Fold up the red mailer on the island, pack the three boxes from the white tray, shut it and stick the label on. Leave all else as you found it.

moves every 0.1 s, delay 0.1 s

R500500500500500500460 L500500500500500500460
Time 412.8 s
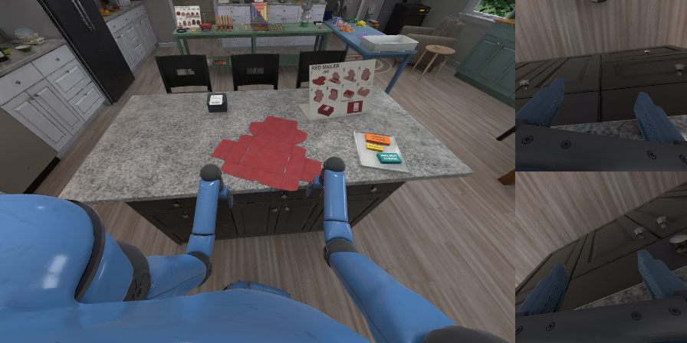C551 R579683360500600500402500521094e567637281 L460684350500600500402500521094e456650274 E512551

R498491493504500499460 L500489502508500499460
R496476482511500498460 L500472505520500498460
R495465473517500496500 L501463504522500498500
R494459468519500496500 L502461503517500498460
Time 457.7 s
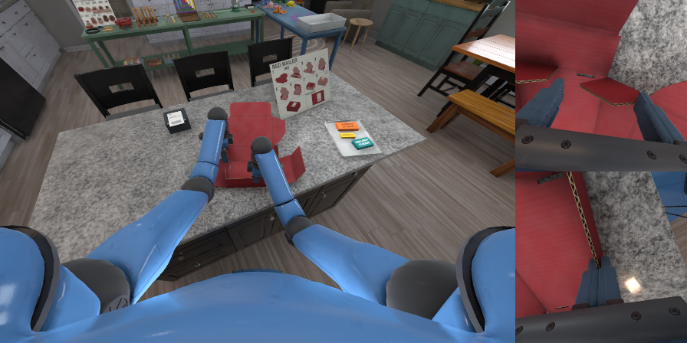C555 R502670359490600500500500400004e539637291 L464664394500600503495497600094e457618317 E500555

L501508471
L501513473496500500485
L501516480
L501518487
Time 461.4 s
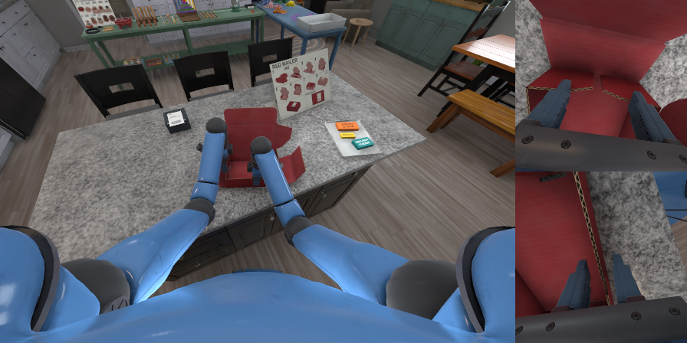C555 R502670359491600500503500400032e539637291 L465665380500600502495498600078e457630304 E500555

hold
hold
R500494502513500499500
R501486502525501498500
R507485499520504500500
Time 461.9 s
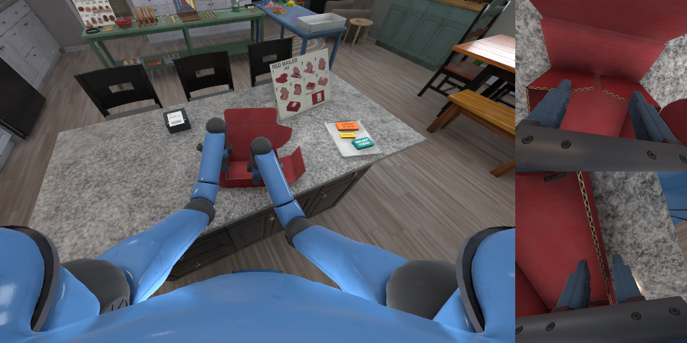C555 R503668359492599514503514401032e540641283 L465665379500600502495498600078e457630303 E500555

R517489497509509504500
R531494495502515509500
R543497493499520514500
R548498491498522516500
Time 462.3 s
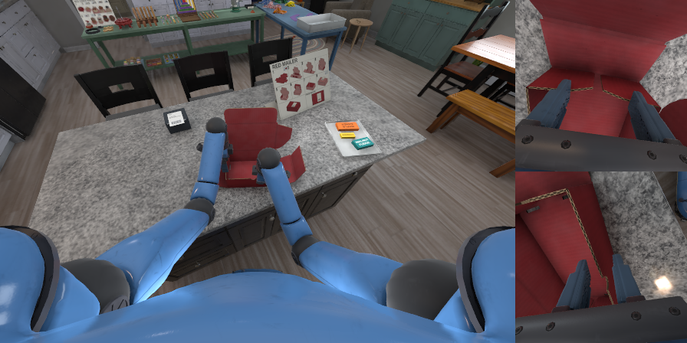C555 R510663357489595528488527404032e545645277 L466665380500600502495498600078e457630304 E500555

R549498491497523516500
R549498493495523516500
R548500497494522516500
R546504503493521517500
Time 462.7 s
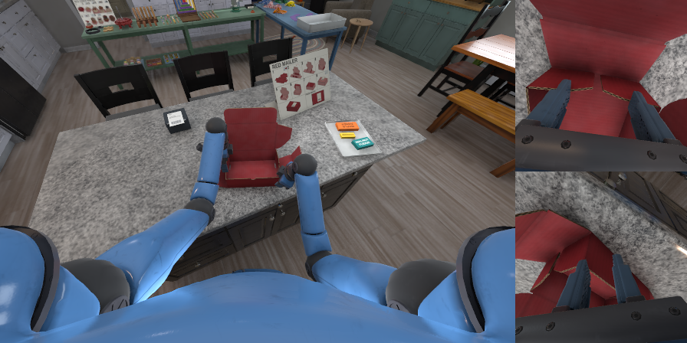C555 R535661352474591531447513416032e557649266 L465665380500600502495498600078e457630304 E500555

R544507509491520518500
R544509513491519518500
R543509515490518518500
R539510516488517517500
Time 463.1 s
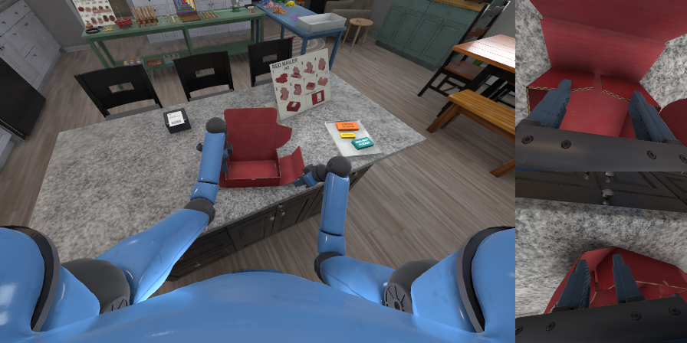C555 R552663354460587530426489433032e562648267 L465665380500600502495498600078e457630304 E500555

R534510519486516515500
R522510525486514513500
R509511533488511510500
R497514544490508508500
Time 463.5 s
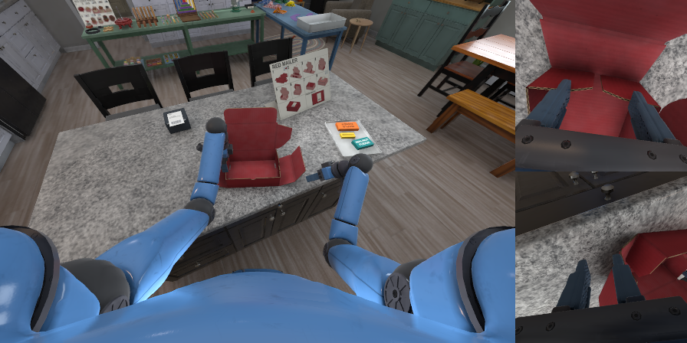C555 R566667362446580525419459458032e570645277 L465665380500600502495498600078e457630304 E500555

R490516553491507507500
R488516553492507506500
R489514546495506504500
R494508528498504502500
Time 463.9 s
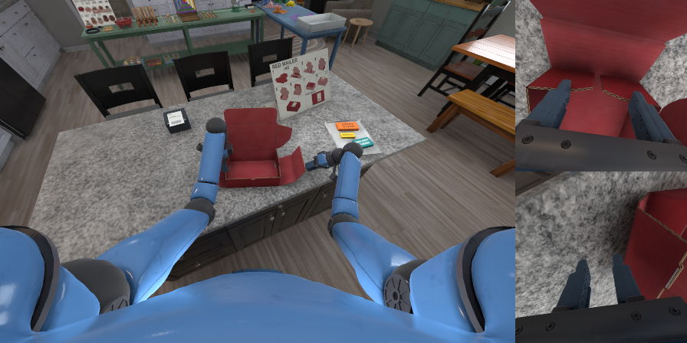C555 R564673382439577520421444474032e575635295 L465665380500600502495498600078e457630303 E500555

hold
R499502503
hold
R498502503
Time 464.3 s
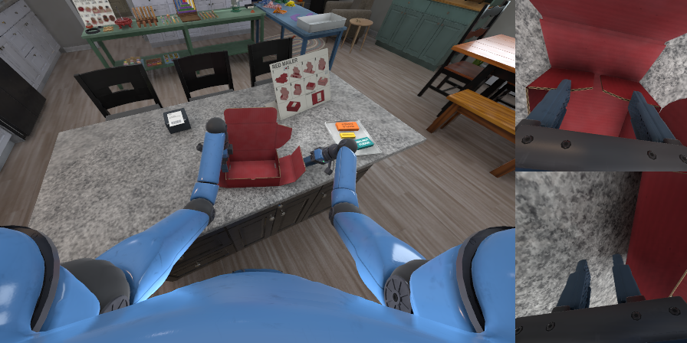C555 R562675388438576521422442478032e575631301 L465665380500600502495498600078e457630304 E500555

R491498502
R483493501501500499500
R479488501503501498500
R478484502504501497500
